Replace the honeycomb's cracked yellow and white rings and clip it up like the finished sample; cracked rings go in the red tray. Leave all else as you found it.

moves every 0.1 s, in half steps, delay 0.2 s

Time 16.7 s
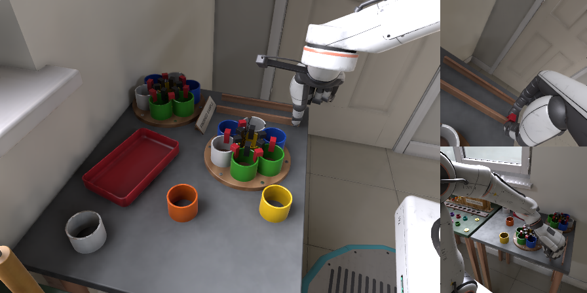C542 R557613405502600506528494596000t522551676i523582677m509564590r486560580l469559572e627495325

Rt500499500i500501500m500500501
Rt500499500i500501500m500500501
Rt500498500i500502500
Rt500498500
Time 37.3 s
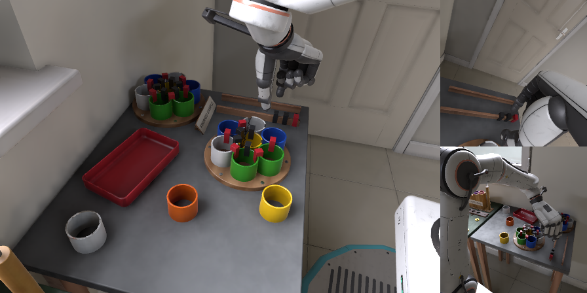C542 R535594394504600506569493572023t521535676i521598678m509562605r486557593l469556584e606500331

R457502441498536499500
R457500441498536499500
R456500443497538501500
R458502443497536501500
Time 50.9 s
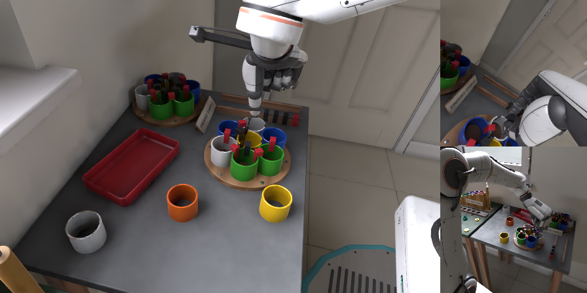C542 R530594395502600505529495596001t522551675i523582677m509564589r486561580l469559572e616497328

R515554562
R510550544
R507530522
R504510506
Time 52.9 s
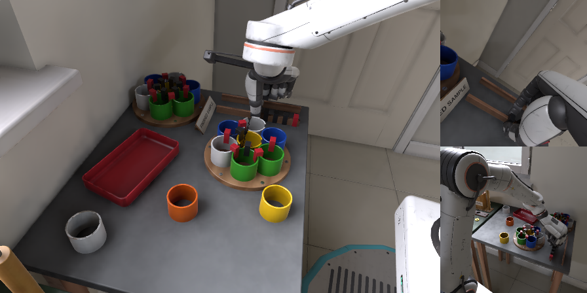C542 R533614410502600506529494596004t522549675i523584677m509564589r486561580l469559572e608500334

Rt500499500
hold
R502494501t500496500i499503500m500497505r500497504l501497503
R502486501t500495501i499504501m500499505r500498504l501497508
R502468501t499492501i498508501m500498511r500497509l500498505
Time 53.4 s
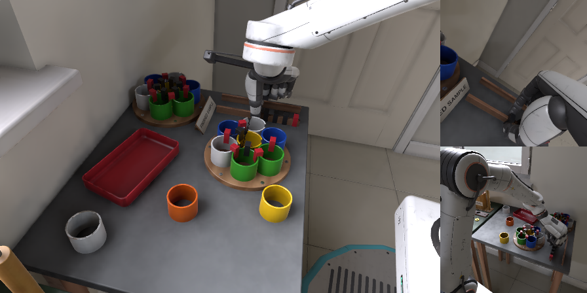C542 R533613410502600506529494596005t522548675i523586677m509564589r486561580l469559573e608500334

R500444500t499490501i499509501m500500506r500499507l500499504
R499434489i499507500m500500503r500500505l500500502
R495440471m499500503r500500503l501500502
R488448447m499500503r500500503l501500502
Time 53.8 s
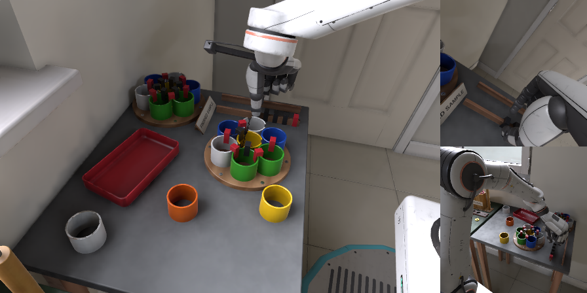C542 R532605410501600506529494596018t521538676i522595678m509562599r486558589l469556579e612498332

R484458423l501500502
R479472406m500500503r500500502l500500502
R477488399m500500503r500499502l500500503
R477498395m500500503
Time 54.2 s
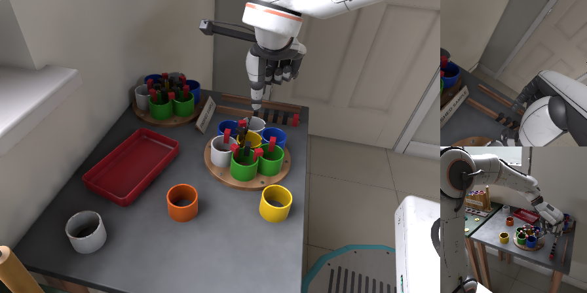C542 R529594394501600507529493596023t521535677i521598678m509562602r486558592l470556582e616497327

R477502395m500501503
R480506404
R484512423
R490514448
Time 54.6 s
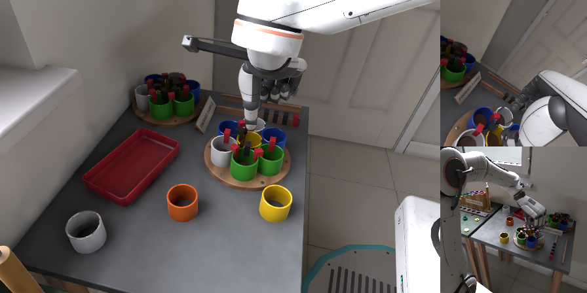C542 R524594372501600507529493595023t521535677i521598678m509562605r486557594l469556584e615497324

R497508478
hold
hold
R501516503t501503500i500497500
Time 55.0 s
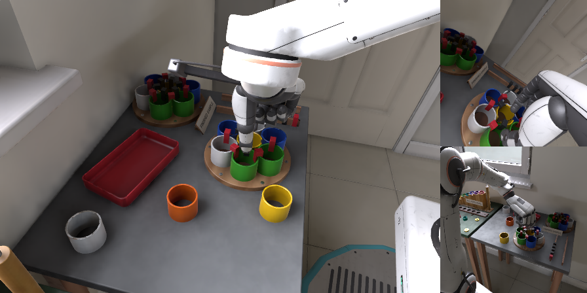C542 R523596365502600507529493596023t521535677i521598678m509562606r486557594l470556584e613497323

R503532503t500508500i500492500
R504538501t500512500i500488500
R502530501t500503499i500497499m500500499
R502520501t501510497i501490497m500500497r500501497l501500498
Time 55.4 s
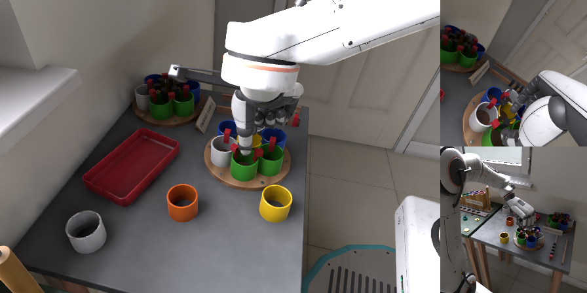C542 R523600366502600506529494596016t521540677i522593678m509562606r486557594l470556584e611498323

R502512501t500502500i500497500m500499500r499500500l501500500
Rt500500501i500499501m500499501
Rt500498502i500501502
Rt500503499i500496499m500501500
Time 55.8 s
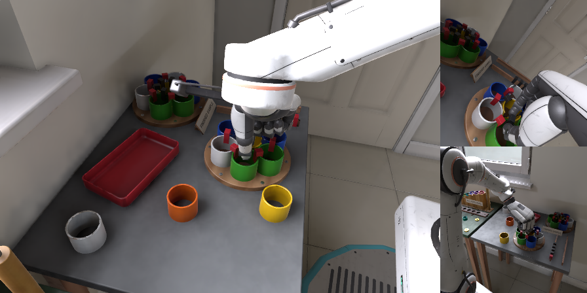C542 R523605366502600506529494596005t521547676i522586678m509561605r486557593l470556584e610498323

Rt501513496i502486496m500500496r500501496l500500497
Rt500504500i500496500m500501500r501500500l500499500
Rt500500501i500500501m500500501l500500501
Rt501508498i502492497m500500499r500500499l501500499
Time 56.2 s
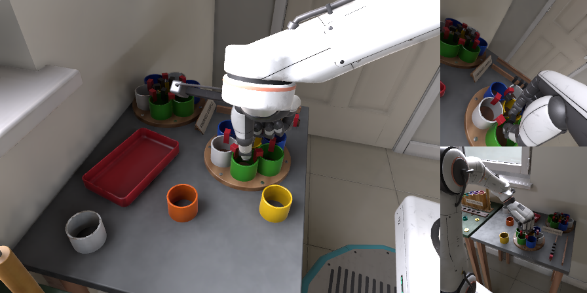C542 R523605366502600506529494596001t522549675i523582677m509562603r485557592l470556583e610498323

Rt502518494i503482493m500500495r500500496l501501496
Rt502521493i503480492
R502496501t502522493i503480493m500500495r500500496l501501496
Rm500500496r500500496l501501497
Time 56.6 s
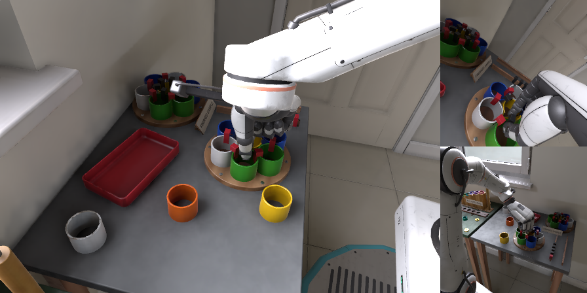C542 R523605366502600506529494596000t522550676i523581677m509562601r486557590l470556581e610498323

R502494501m500500496r500501496l501501497
R502494501i503479492m500500496r500501496l500501497
R500492500m500500496r499501496l500501497
Ri504479492m500500496r499501496l500501497
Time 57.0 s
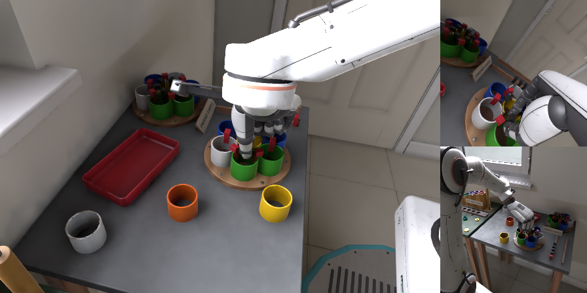C542 R523604366502600506529494596000t522551676i523581678m509562597r486557586l470557577e611498323

R502494501m500500496r499501497l500501497
R502494501m500501496l500501498
R502494501r500502498
R502494501
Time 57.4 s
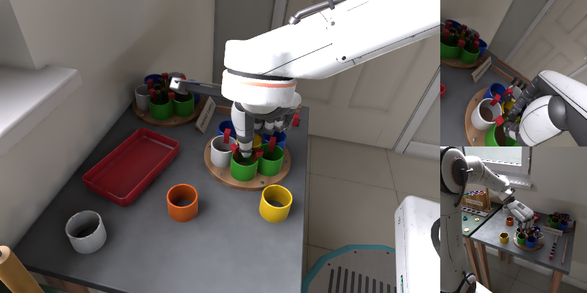C542 R523603366502600506529494596000t522551676i523581678m510563592r486558581l469559573e611498323

R502494501
R502494501r499502499
R502494501
R502494501
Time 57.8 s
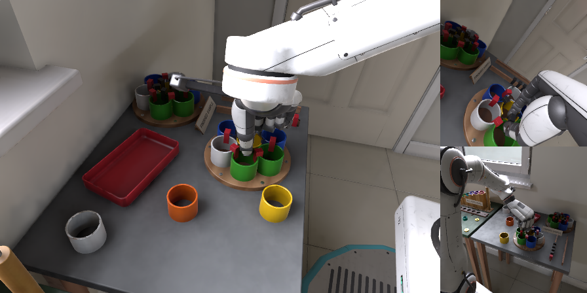C542 R523602366502600506529494596000t522551676i524581678m510564590r486560580l469559573e611498323

R500494500
R500494500
R502494501
R502494501
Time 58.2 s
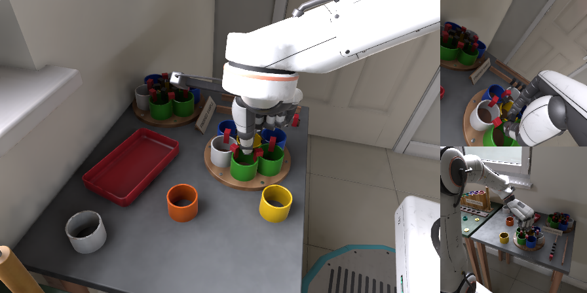C542 R523601365502600506529494596000t522551676i524581678m510564590r485561580l469559573e612498323

R502490501
R502482501
R502470501
R502464505
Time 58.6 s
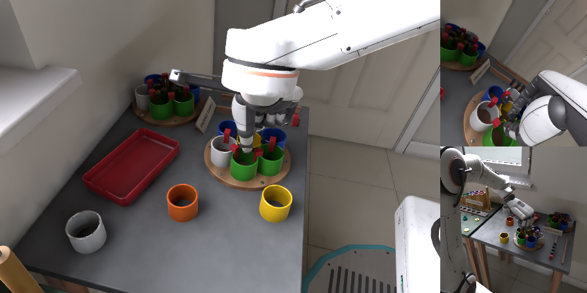C542 R523599366502600506529494596000t522551676i524581678m510564590r485561580l469559573e613498323

R504474531t504521493m500500499
R506490561
R508500587
R510500601
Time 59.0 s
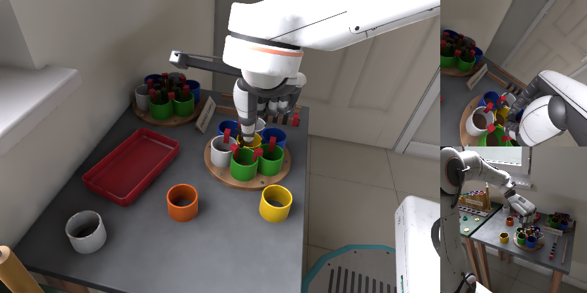C542 R523593370502600506529494596000t522551676i524581678m510564589r485561580l469559573e614497324

R512500608
R512504608
R510524601
R511546592502498501500
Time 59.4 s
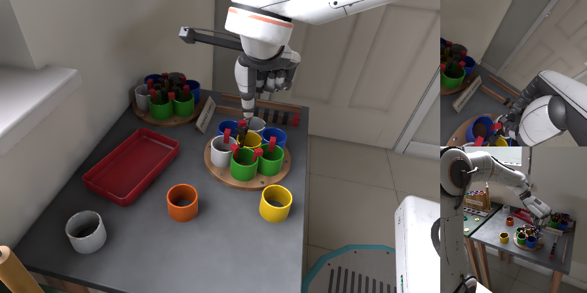C542 R525594392502600505529495596000t523551676i524581678m510564589r485561580l469559573e612498329

R509556573
R506550551
R502530524
R502510507
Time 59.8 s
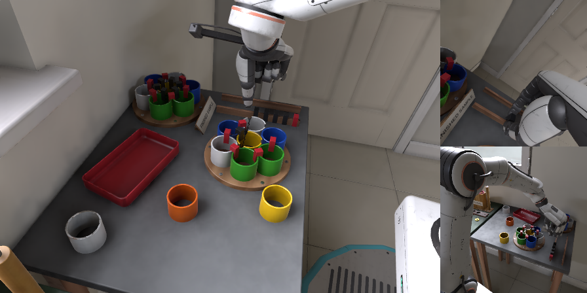C542 R526603410502600504528496596000t523551676i524581678m510564589r485561580l469559573e606500335

hold
hold
hold
hold
